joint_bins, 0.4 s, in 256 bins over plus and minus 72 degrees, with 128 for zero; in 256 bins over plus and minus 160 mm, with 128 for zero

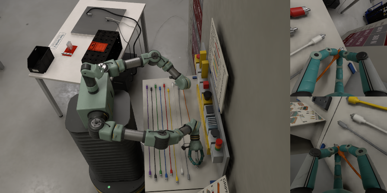R joints 82 15 -114 57 106 -122 1, 606 -314 846, 0 -74 -67, 1 67 -74, 9, tips 0 -10 143, 13 4 144, -13 4 144. L joints 86 25 -120 69 108 -119 4, 571 384 847, -5 74 -67, -6 67 74, 9, tips 0 10 143, 12 -4 144, -13 -4 144. Torso joints 363. Base. Camera 447 -1100 2553, -7 62 -78, 99 -2 -11

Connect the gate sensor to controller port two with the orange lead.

128 128 128 128 128 128 128 0 128 128 128 128 128 128 129 129 128 128 128 128 128 128 128 128 0 128 128 128 128 128 128 128 127 128 128 128 128 128
